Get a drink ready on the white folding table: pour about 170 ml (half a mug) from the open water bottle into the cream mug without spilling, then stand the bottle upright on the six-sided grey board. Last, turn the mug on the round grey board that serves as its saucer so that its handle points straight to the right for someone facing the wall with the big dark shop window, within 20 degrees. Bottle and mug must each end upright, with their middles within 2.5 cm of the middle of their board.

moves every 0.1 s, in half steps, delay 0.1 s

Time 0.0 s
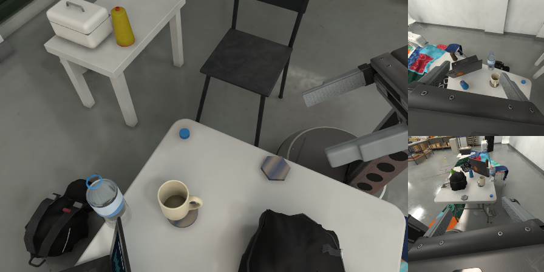C556 R566596486466537414406488532110e644593564 L533571301412547489507536593110e651520287

hold
E491498
E469491
E437482
E403473
E376465
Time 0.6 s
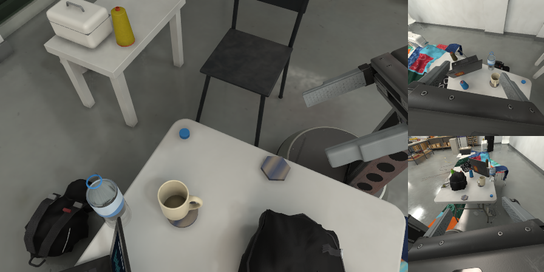C556 R566596486466537414406488532110e644593564 L533571301412547489507536593110e651520287

E360460
E357459
E367462
E388469
E420478
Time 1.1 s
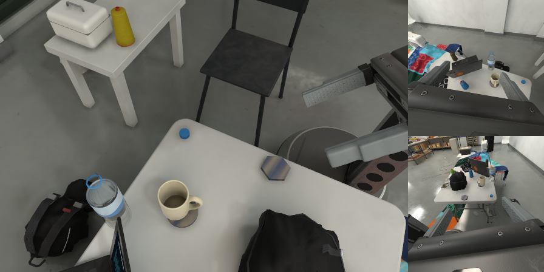C556 R566596486466537414406488532110e644593564 L533571301412547489507536593110e651520287

E455488
hold
hold
hold
hold
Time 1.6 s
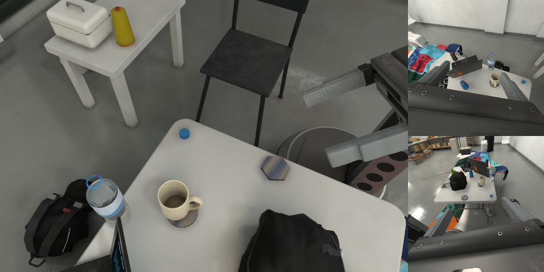C556 R566596486466537414406488532110e644593564 L533571301412547489507536593110e651520287

hold
hold
E505502
E526513
E557528
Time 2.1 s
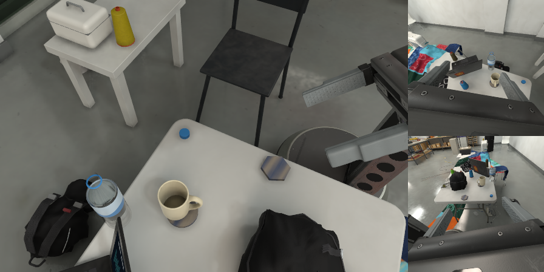C556 R566596486466537414406488532110e644593564 L533571301412547489507536593110e651520287

E588544
E605552
E603552
E581540
hold
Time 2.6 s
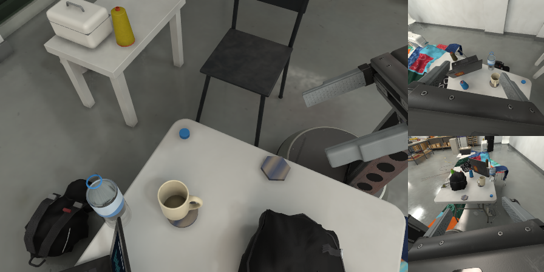C556 R566596486466537414406488532110e644593564 L533571301412547489507536593110e651520287

hold
hold
hold
hold
hold
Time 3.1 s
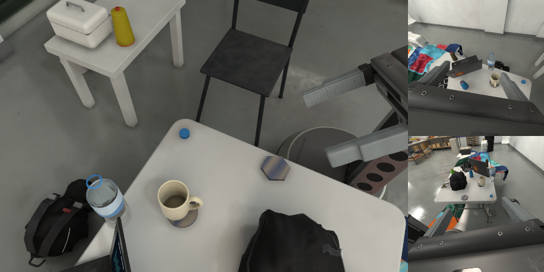C556 R566596486466537414406488532110e644593564 L533571301412547489507536593110e651520287

hold
R500502500 L500502500
R500514500e500514500 L500512500e500514500
R500530500e500530500 L500530500e500530500
R500546500e500544500 L500546500e500546500
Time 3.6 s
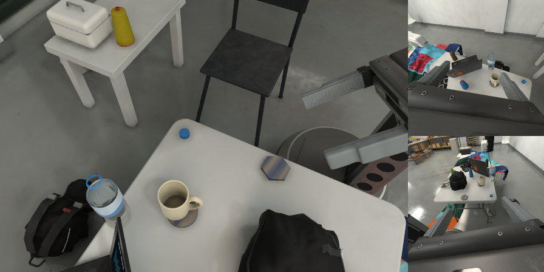C556 R566600486466537414406488532110e644596564 L533574301412547489507536593110e651523287

R500554500e502550499 L500554500e499554498
R500554500e502550499 L500554500e499556498
R500548500e502546499 L500550500e499550498
R500542500e500542500 L500542500e500542500
R502540501e500542500 L500538500e499538502
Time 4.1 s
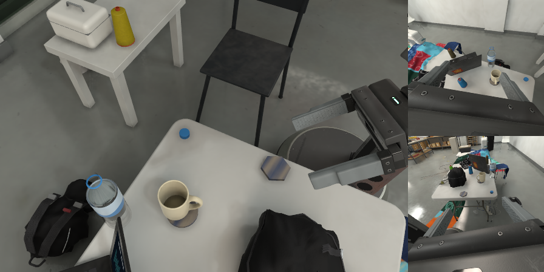C556 R566612486466537414406488532110e645608564 L532587301412547489507536593110e650536287

R500530500e497538503 L500530500e501528504
R500516500e497524503
R500504500 L502504501
hold
hold
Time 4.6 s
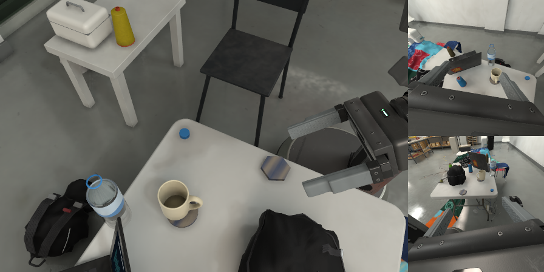C556 R566616486466537414406488532110e644613564 L533591301412547489507536593110e651540287

hold
hold
L486512505502498501500
L472528511504494499500
L454548518507490498500
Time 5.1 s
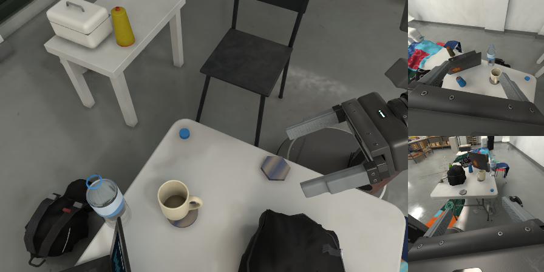C556 R566616486466537414406488532110e644613564 L530594302413547488506534594110e646541286

R498500499 L438564522509488498500
L426576528511486499500
L424578529513484497500
L426578529513484497500
L428578530513486497497
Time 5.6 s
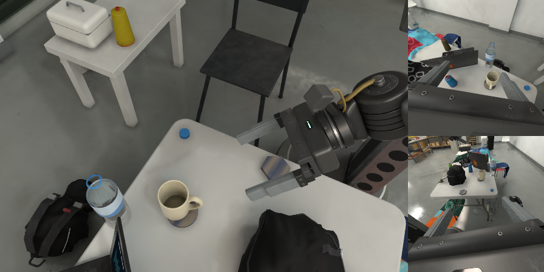C556 R566616486466537414406488532110e644613564 L514610308415550483496526597110e623548279

L428578530513486497500
L428578530511484497496
L425580531511484497500
L426578529511484499500
L426578529513484499500
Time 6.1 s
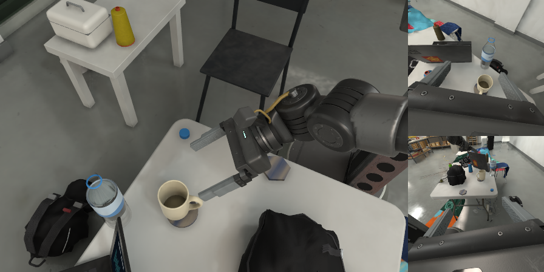C556 R566616486466537414406488532110e644613564 L493632316419554477482514597106e586562283

L428578530513486497500
L428578530513486497500
L428578530511484497500
L430576529511484499500
L434568528511486499500e425540561
